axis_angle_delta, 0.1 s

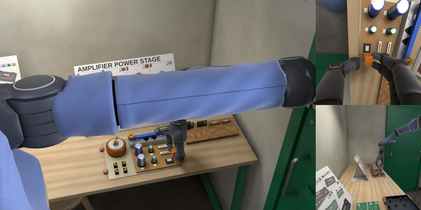R 380 -656 65, 10 -1 -99, 99 -3 10, 16, tips 0 -20 176, 15 18 178, -15 19 178. Base. Camera -591 -313 1180, 73 -21 -65, -27 -96 -1

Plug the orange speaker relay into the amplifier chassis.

position: -0.2 2.1 -0.6; rotation: 0.46 0.16 -0.87 0.9; gripper: 0.2; thumb: 0.0 1.6 -0.6; index: 0.0 -1.3 -0.5; middle: 0.0 -1.3 -0.4
base: 0.0 0.0 0.0
